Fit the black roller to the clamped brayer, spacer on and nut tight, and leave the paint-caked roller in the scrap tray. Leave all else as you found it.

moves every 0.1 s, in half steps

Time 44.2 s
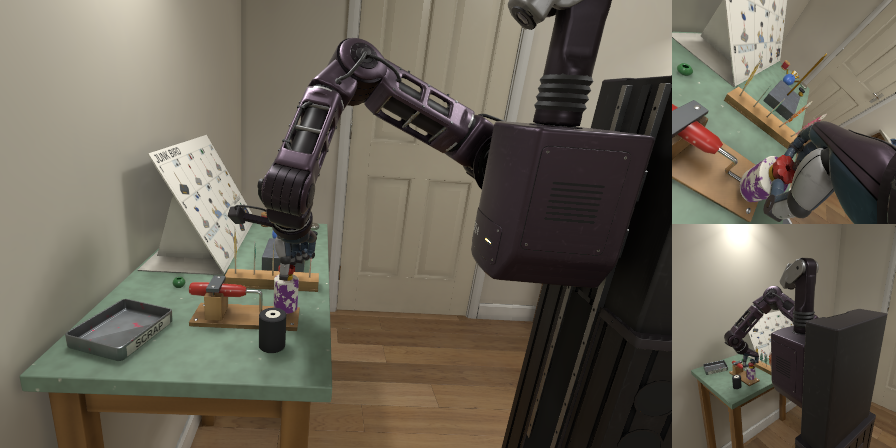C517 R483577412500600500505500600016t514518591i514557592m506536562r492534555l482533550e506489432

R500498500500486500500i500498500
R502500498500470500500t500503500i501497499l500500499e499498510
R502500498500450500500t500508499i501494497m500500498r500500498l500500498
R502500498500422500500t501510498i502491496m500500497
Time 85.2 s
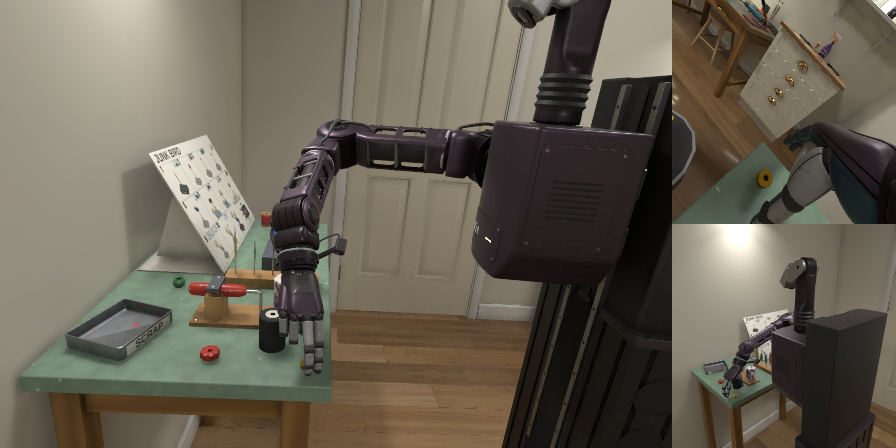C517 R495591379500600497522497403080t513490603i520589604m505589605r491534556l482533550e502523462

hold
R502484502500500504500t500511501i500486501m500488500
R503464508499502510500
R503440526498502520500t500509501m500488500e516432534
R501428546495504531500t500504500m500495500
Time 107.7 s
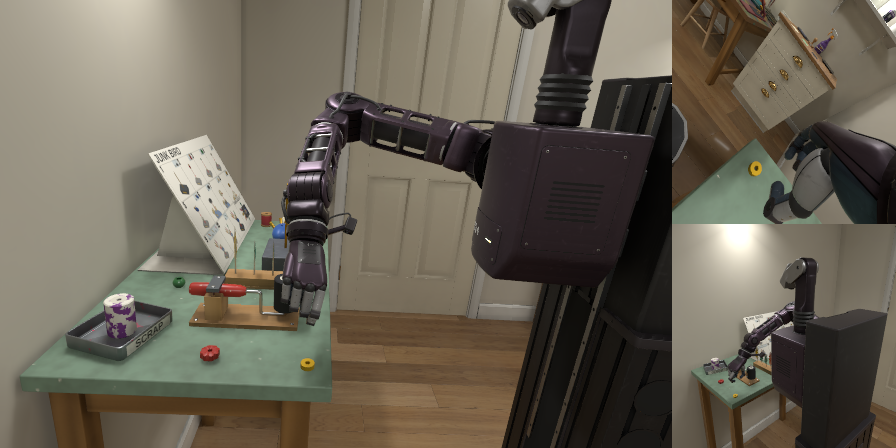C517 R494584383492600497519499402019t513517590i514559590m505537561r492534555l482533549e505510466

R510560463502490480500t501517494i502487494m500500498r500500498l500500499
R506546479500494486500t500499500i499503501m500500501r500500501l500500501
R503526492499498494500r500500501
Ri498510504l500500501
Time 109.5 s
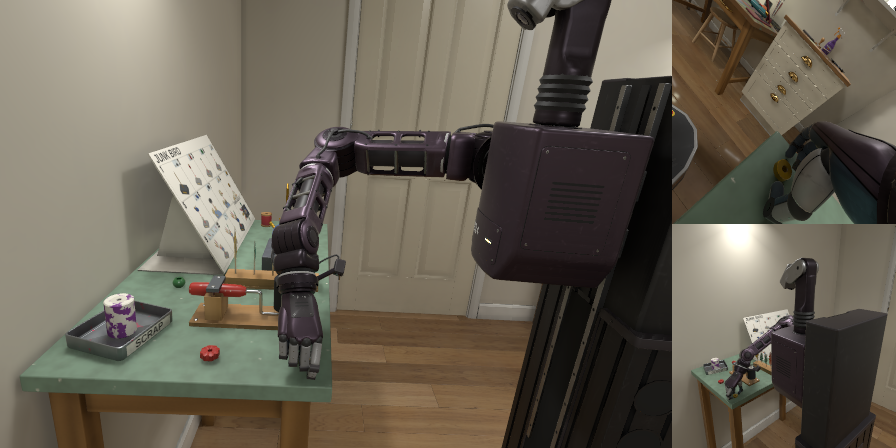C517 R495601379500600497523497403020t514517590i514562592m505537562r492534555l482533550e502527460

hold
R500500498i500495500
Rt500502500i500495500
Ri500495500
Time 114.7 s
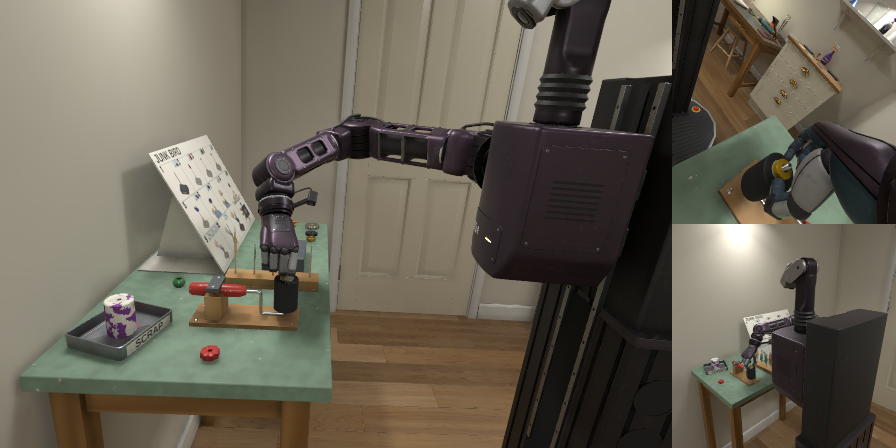C517 R482580412500600497529497404018t514518591i514560592m505537553r492535548l482535543e513521484

Rt498489499i499512499m500500505r500499506l500498505
Ri500502500m500500505l500500503
Rt500502499i500497500m500499504
R502496498t501504500m500499504r499500503l501499502
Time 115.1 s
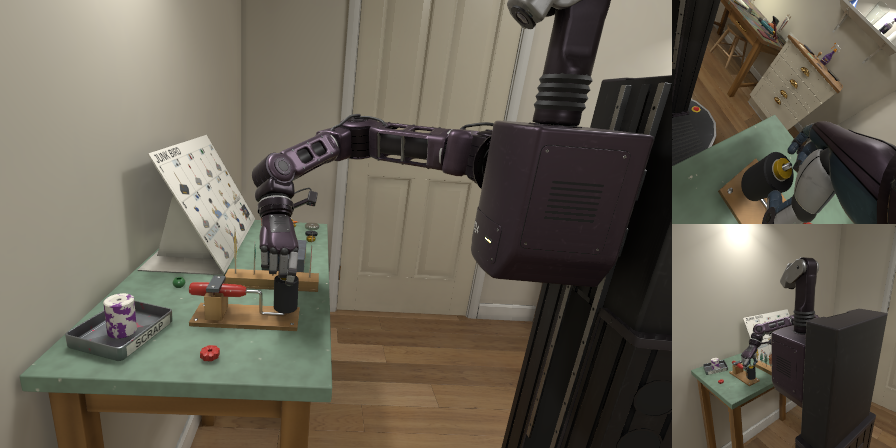C517 R482580412500600497529497404031t512509591i513568591m505537560r492534553l482534548e513521484

R502486498t502504500l501499502
R502472500t501502500m500500501
R502452500e504468504
R500438496500502500500
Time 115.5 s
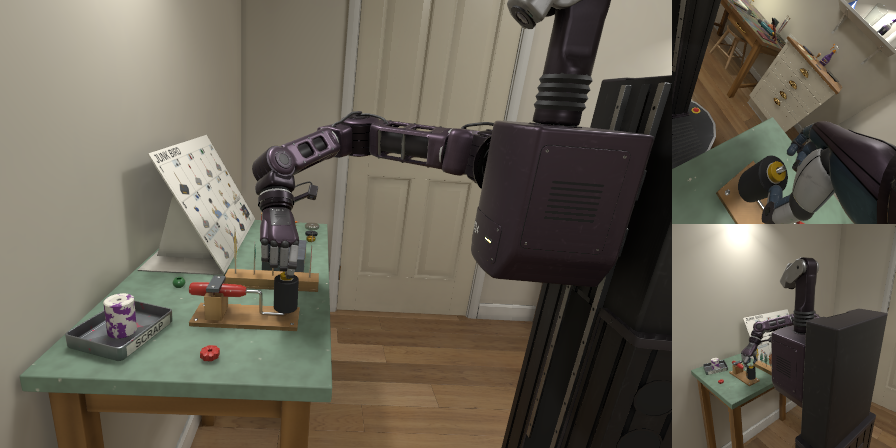C517 R482575412500600497529497404026t513513591i513566591m505536562r491533556l482533550e514519484

R493442487502508500500
R483460476502516500500
R470486461500526500500
R460506450500534500500
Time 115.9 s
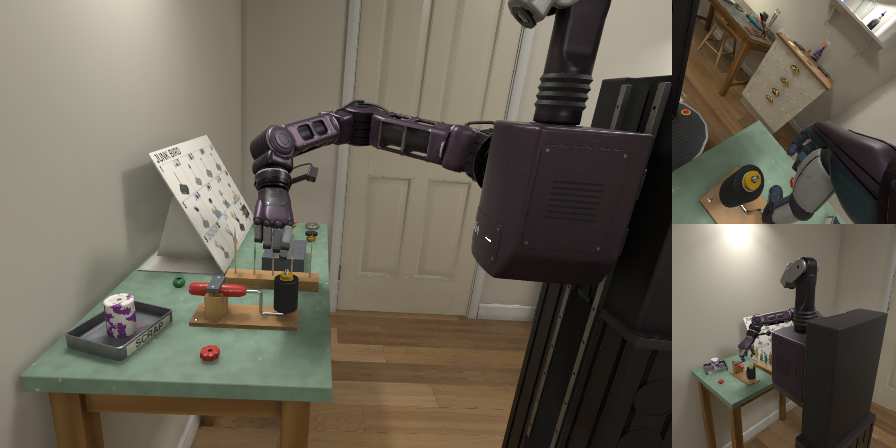C517 R479567408500600498520498402026t513513591i513566591m505536562r491533556l482533550e513513482

R458522444500540500500
R458530444502542500500
R460532448500544500500e477488456
R461534452500544500500
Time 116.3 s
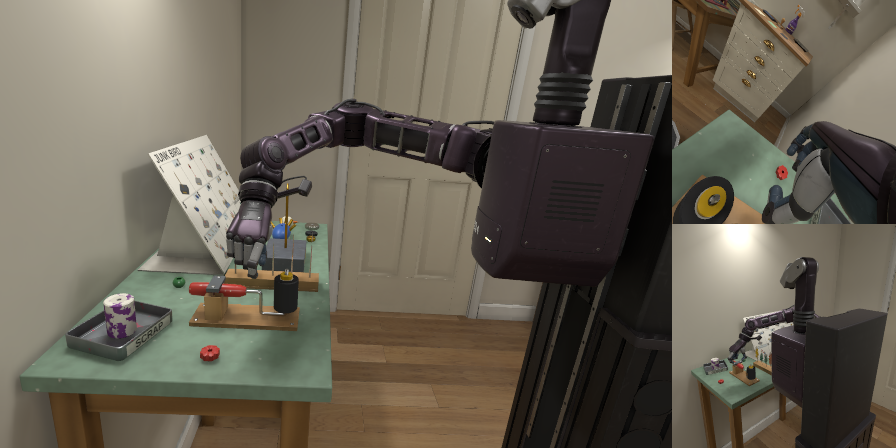C517 R471572398501600498494498400026t513513591i513566591m505536562r491533556l482533550e508513474

R462536452500544502500
R463538454502544502500
R464542452502544502500
R463544454502544502500
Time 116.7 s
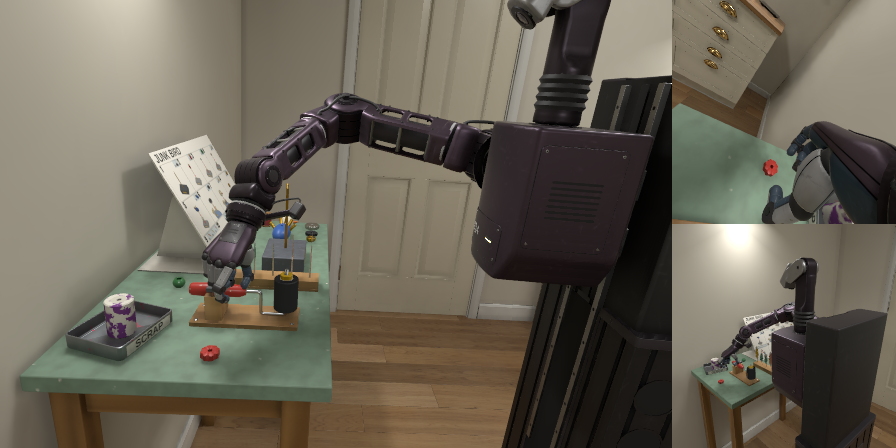C517 R464579390500600499466499406026t513513591i513566591m505536562r491533556l482533550e504510463

R465548454500542502500
R467550459500538502500e482500424
R476548468500532500500e485514441
R486542479500524500500e490522463
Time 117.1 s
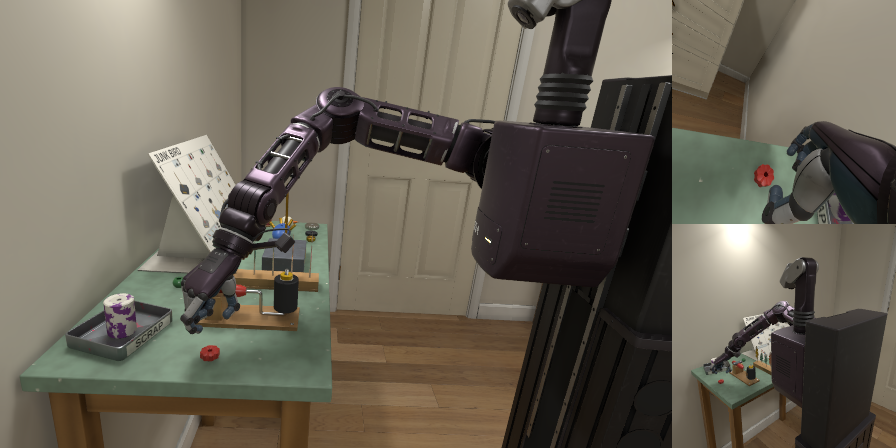C517 R458588382500600500444500417026t513513591i513566591m505536562r491533556l482533550e500509450

R493524489e496512480
Re497510492
R500500498
hold
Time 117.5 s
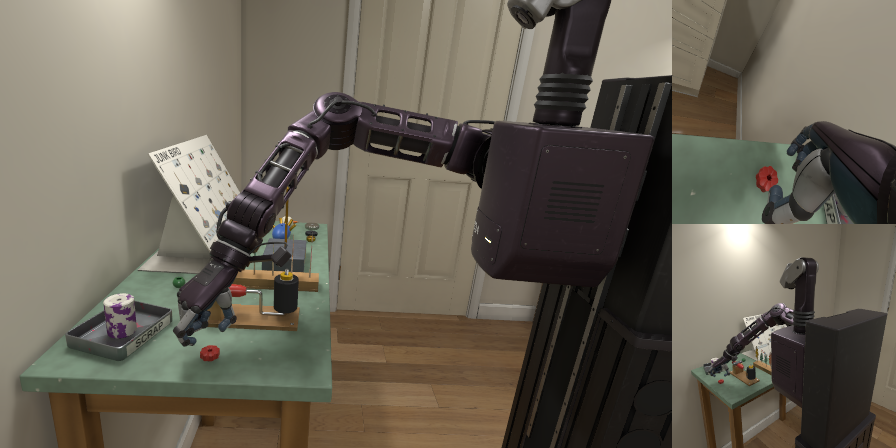C517 R456592381500600499439500420026t513513591i513566591m505536562r491533556l482533550e500511447

hold
R502512500e498514502
R504526502e497532508
R504534502e497540510
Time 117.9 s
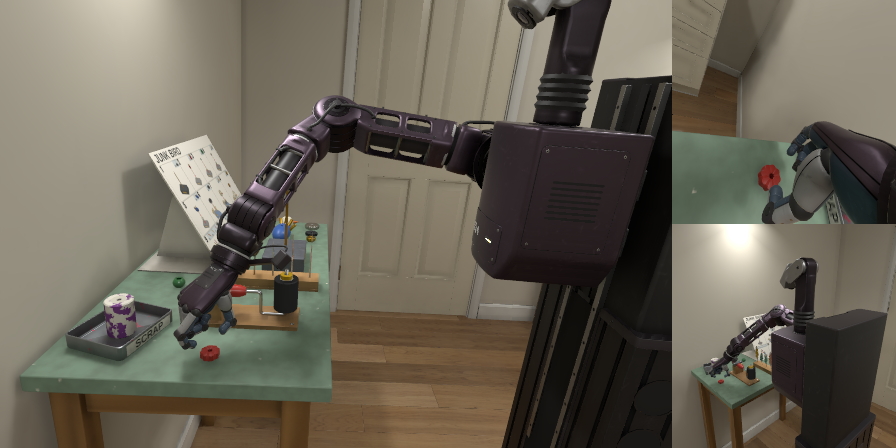C517 R457594381500600500440500420026t513513591i513566591m505536562r491533556l482533550e500514448

R504532502e499536510
R504528500e498532504
R502526498e496528504
R500514498e500520504
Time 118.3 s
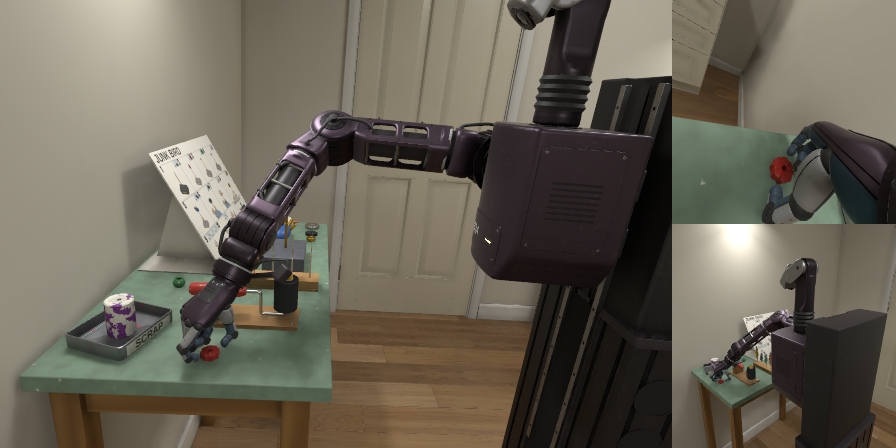C517 R457600382500600499440500420026t513513591i513566591m505536562r491533556l482533550e499520449

hold
hold
hold
hold
Rt500504500i500495501
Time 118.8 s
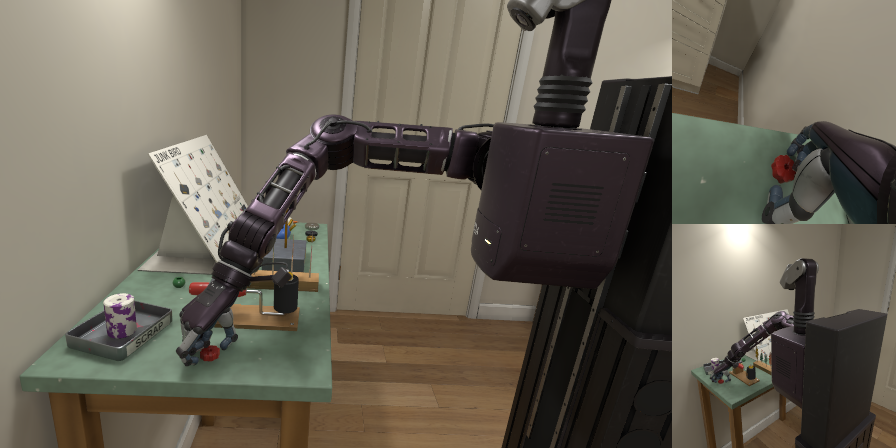C517 R457600382500600499440500420026t513513591i513566591m505536562r491533556l482533550e499521449

hold
Ri500495500e501508506
Ri501495500
R502500498t501501500i501495500
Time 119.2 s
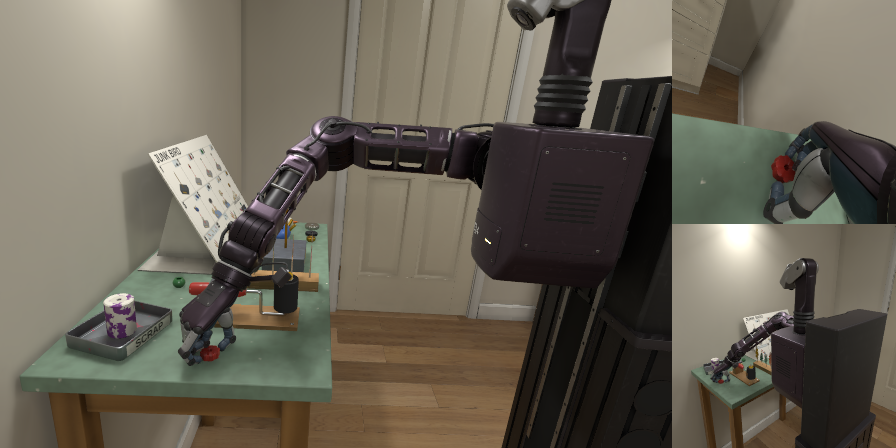C517 R457600382500600499439500420019t513517591i514560592m505536562r491533556l482533550e499522450

Rt501502500i501495500
Rt501504500i501495500
Rt500504500i500495500
Rt500501499i500498499
